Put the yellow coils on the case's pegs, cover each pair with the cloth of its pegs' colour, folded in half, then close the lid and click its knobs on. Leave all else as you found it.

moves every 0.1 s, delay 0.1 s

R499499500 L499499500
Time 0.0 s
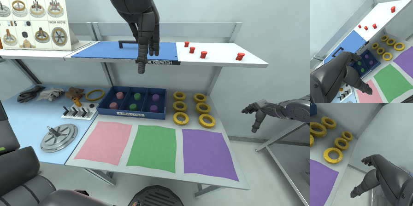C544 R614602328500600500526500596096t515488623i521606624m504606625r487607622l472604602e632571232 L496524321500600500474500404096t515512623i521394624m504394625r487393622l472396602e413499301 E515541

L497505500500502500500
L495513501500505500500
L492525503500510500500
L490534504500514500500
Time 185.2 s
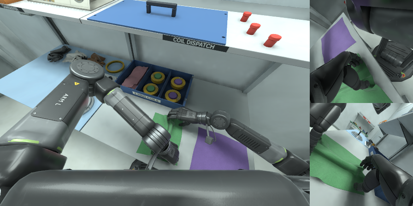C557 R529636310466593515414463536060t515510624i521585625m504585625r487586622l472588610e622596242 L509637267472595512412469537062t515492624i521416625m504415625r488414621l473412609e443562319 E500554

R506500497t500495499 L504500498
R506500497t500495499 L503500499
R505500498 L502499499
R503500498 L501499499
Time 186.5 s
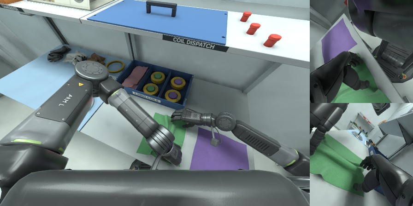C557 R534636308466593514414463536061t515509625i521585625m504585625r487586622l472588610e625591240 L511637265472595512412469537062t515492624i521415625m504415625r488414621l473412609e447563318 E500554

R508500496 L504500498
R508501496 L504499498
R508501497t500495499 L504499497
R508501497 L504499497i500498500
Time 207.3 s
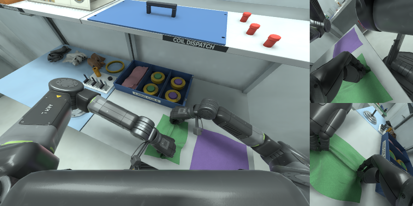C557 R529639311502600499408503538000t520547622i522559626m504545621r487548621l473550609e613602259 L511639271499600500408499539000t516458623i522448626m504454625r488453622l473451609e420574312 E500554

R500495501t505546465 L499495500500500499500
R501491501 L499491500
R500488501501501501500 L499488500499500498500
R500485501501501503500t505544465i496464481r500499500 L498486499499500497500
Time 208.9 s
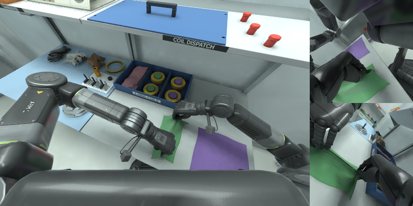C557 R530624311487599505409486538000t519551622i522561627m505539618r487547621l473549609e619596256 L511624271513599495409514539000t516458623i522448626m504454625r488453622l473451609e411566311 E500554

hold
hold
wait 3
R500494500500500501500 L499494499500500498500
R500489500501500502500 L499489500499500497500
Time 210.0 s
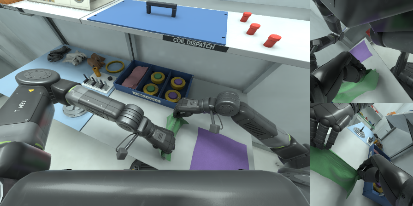C557 R529616311482598508410480538000t519551622i522561627m505539618r487547621l473549609e620594256 L510616271520598492410521538000t516458623i522448626m504454625r488453622l473451609e407561310 E500554

R491471507503500504500 L489471507498500494500
R487473509504500504500 L486473509499500495500
R484476512504500503500 L483476513499500496500
R481480515504500502500 L481480514500500497500
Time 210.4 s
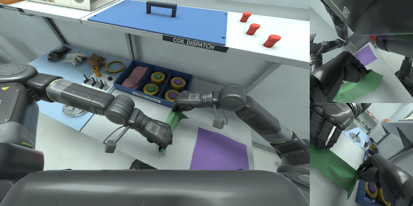C557 R525606314476596512411474537000t519551622i522561627m505540618r487547621l473549609e618594262 L506606275527596490412528537000t516458623i522449626m504454625r488453622l473451609e397554306 E500554

R480483518504500502500 L480483517
R481485520503500502500 L481485519500500499500
R483487522503500501500 L483488523500500499500
R485490525503500501500 L485491525500500498500
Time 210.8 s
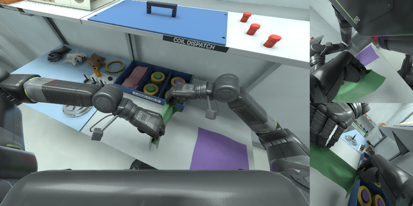C557 R518600322475595516411470535000t519551622i522561627m505540618r487547621l473549609e611597273 L499600283529595491412530538000t516458623i522449626m504454625r488453622l473451609e388553298 E500554

R488494527504500501500 L488494527e490503490
R491496529504500500500 L490496528501500498500e494503493
R493498529504500500500 L493497529e497503497
R494499530503500500500 L494499529501500499500e500506499
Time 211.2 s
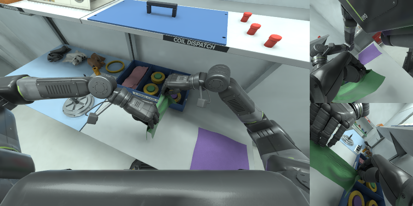C557 R514598333474595520411469534000t519551622i522561627m505540618r487547621l473549609e604597280 L495598294531595492413532538000t516458623i522449626m504454625r488453622l473451609e385555295 E500554

R493499530503500500500 L494499529e502506501
R494499530503500499500 L494500530501500499500e501503501
R494499529503500499500 L494499530
R494499529503500500500 L494500529501500499500
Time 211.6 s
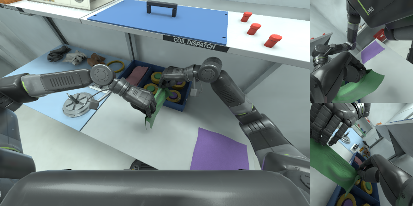C557 R511598346475594523411468532000t519551622i522561627m505540618r487547621l473549609e599596286 L493598306532594492414533539000t516458623i522449626m504454625r488453622l473451609e386556295 E500554

R494499529503500500500 L494499528501500499500
R494499530503501500500 L494500529501500499500
R494499530504501500500 L494499529501500499500
R494499529504500500500 L494499529501500499500
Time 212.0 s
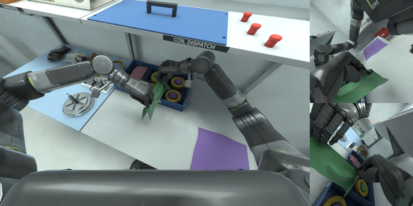C557 R509598358475593526411467532000t519551622i522561627m505540618r487547621l473549609e593595292 L491598318534594493414534539000t516458623i522449626m504454625r488453622l473451609e388559297 E500554

R494499529 L494499529e508502507
R494499529503500500500 L494499529501500499500e508500507
R494499529503500500500 L495499529e509500508
R494499529503500500500 L495499528501500499500e510501508
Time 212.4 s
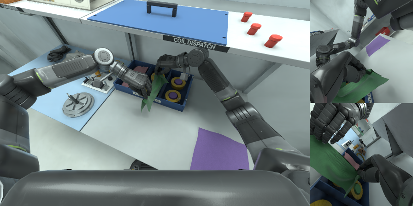C557 R507598370475592530411467530000t519551622i522561627m505540618r487547621l473549609e587593297 L488598330535593494415535540000t516458623i522449626m504454625r488453622l473451609e391559299 E500554

R494498529503500500500 L494499529e511502509
R494498529504501500500 L494499529501500499500e512502509
R494499530504501499500 L494500529e513502510
R494499530503500499500 L495499529501499499500e514500510
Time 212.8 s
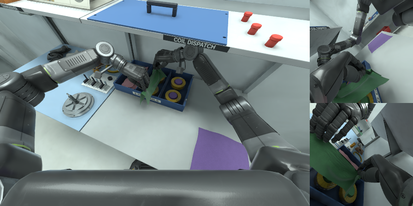C557 R504598382476591533411466529000t519551622i522561627m505540618r487547621l473549609e580589303 L486598342537593494416536540000t516458623i522449626m504454625r488453622l473451609e396560303 E500554

R494499529503500500500 L495499529
R494499529503500500500 L494498530502500499500
R494499529503500500500 L494499528
R494498530503500500500 L494499529
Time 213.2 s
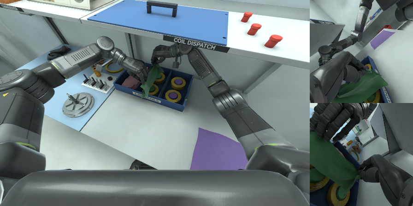C557 R502598394476590536410466527000t519551622i522561627m505539618r487547621l473549609e572584308 L484598354538592496416537541000t516458623i522449626m504454625r488453622l473451609e402561307 E500554

R494498529504500500500 L495499530501500500500
R495499528 L495499529
R496499524503500500500 L496499525501499499500
R496498519 L496498519
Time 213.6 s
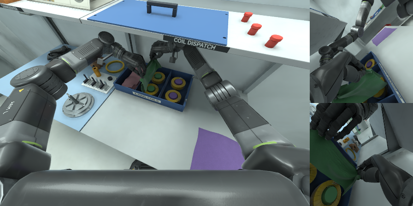C557 R499598405476589539410465526000t519551622i522561627m505539618r487547621l473549609e562577312 L482598365539592496417537541000t516458623i522449626m504454625r488453622l473451609e411561311 E500554

R497498514502501499500 L497499513
R498498510 L498498509
R500499505 L500499504
R501499501501500500500 L501499501501500500500
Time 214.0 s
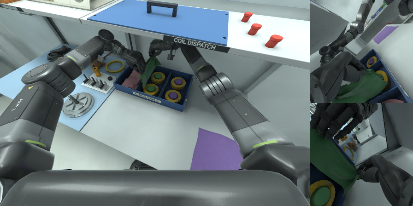C557 R498598410477589540410465526000t519551622i522561627m505539618r487547621l473549609e557572314 L481598369540592497417538541000t516458623i522449626m504454625r488453622l473451609e415561313 E500554

Le501496501
hold
L500498498
hold
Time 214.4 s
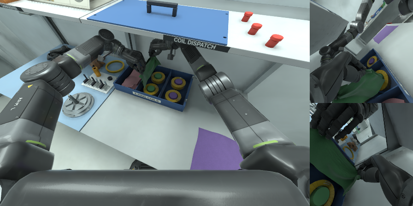C557 R498598410477589540410465525000t519551622i522561627m505539618r487547621l473549609e556572314 L481598370540592497417538541000t516458623i522449626m504454625r488453622l473451609e416559313 E500554

hold
hold
hold
hold
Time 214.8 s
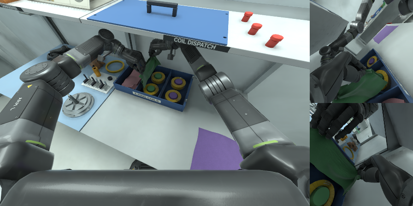C557 R498598410477589540410465525000t519551622i522561627m505539618r487547621l473549609e556572314 L481598370540592497417537541000t516458623i522449626m504454625r488453622l473451609e416559313 E500554

hold
hold
hold
hold
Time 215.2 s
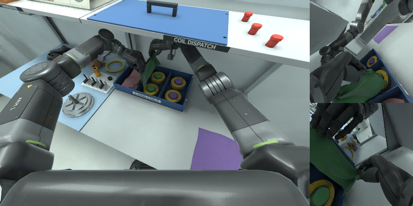C557 R498598410477589540410465525000t519551622i522561627m505539618r487547621l473549609e556572314 L481598370540592497417537541000t516458623i522449626m504454625r488453622l473451609e416559313 E500554

hold
Rm499515505r501511500l499510500
hold
Rm499515505r501511500l500510500
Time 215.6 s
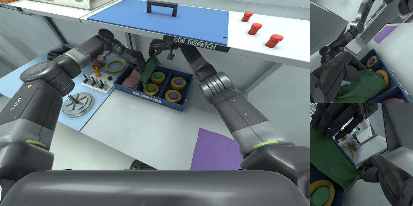C557 R498598410477589540410465525000t519551622i522561627m505546620r488554621l472556609e556572314 L481598370540592497417537541000t516458623i522449626m504454625r488453622l473451609e416559313 E500554

Rm499516505r500511501l501513500
Rl500511500
hold
hold
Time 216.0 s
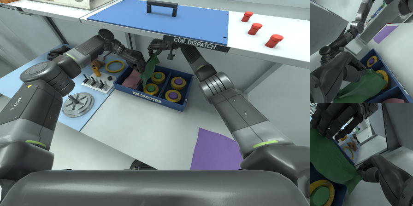C557 R498598410477588540410465525000t518552621i522561627m504559624r488564622l473568609e556572314 L481598370540592497417537541000t516458623i522449626m504455625r488453622l473451609e416559313 E500554

hold
Rt511528473
hold
hold
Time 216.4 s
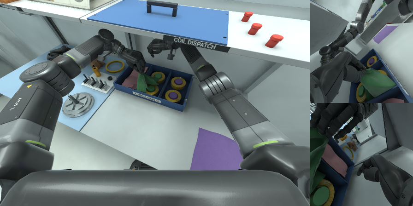C557 R499598410477588541410465525000t513571610i521544621m503567627r488565622l472570609e556572314 L481598370540592497417537541000t516458623i522449626m504455625r488453622l473451609e416559313 E500554

hold
hold
R501498496
hold
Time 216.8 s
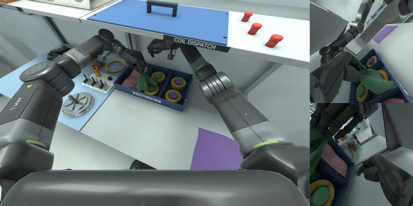C557 R498598410477588541410465525000t513572609i521544621m503566626r488565622l472570609e556572314 L481598370540592497417537541000t516458623i522449626m504455625r488453622l473451609e416559313 E500554

hold
hold
hold
hold
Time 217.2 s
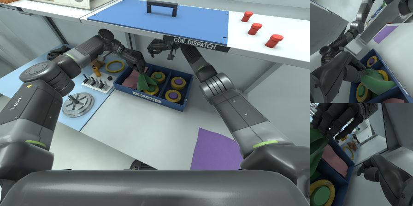C557 R499598410477588541410465525000t513572609i521544621m503566626r488565622l472570609e557572314 L481598370540592497417537541000t516458623i522449626m504455625r488453622l473451609e416559313 E500554

hold
hold
R504499494t504490506i501512503m501495499r500496499l500494500 L500498496499500500500
R507499489499500501500t500461515i502521504m501500499r500502499l500499500 L499498493
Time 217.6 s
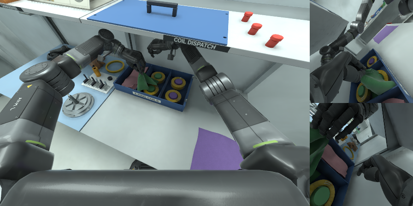C557 R499598409477588541410465525000t513571610i521546622m503566626r488564622l472568609e558573314 L481598369540592497417538541000t516458623i522449626m504455625r488453622l473451609e415559313 E500554

R511500483t499456515i503523503m501506499r500508500l500506500 L498497489498500500500
R513499478498500501500t498452514i503525502m501513499r500513500l500513500 L497497486497500499500
R516500473497500501500t501461506i500524501m501517500r500514500l500514500 L496497482496500499500
R519500470497500501500t502472501i499521500m500518500r500516500l501515500 L495497480495500499500
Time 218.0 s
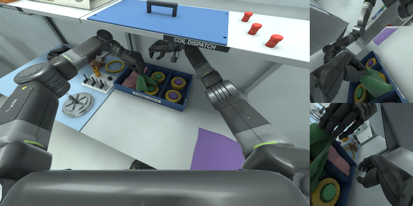C557 R503598401476589538410465526038t512523625i524574625m504577625r488576622l472578610e567581310 L480597365541591494417540539000t516458623i522449626m504455625r488453622l473451609e410560311 E500554

R519500469497500502500t502482500i498515501r500514500l501511499 L495496479495500498500
R519499468497500502500i499508500 L495496480496500498500
R519499469497500501500t501496499i499503500l500503499 L495496480496500498500
R519500469497499501500m500501500 L495496479495501499500
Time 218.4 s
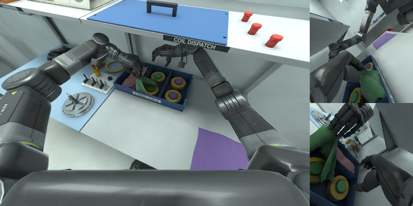C557 R511598389474590535411464528069t514505625i522589625m504589625r488589622l474587610e579588303 L477596357542590489418543537000t516458623i522449626m504455625r488453622l473451609e403562307 E500554

R520500469496499501500t501499499i499500500 L495497479495501499500
R519500469496500502500e528508482 L495496480495500499500
R519500468497500501500 L496495480495500498500e488508490
R518503468497500501500 L497494479495500498500
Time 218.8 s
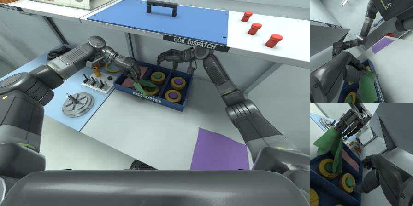C557 R518599377473591532412463529070t515504624i521589625m504589625r488589622l473591608e590592296 L475594349544588482419547534000t516458623i522449626m504455625r488453622l473451609e397563303 E500554

R516503468497500501500 L499494479495500498500
R514505468496500500500 L500492480495500499500
R512506467496500499500 L502491481493500499500
R512507467496500498500 L502489482491499499500
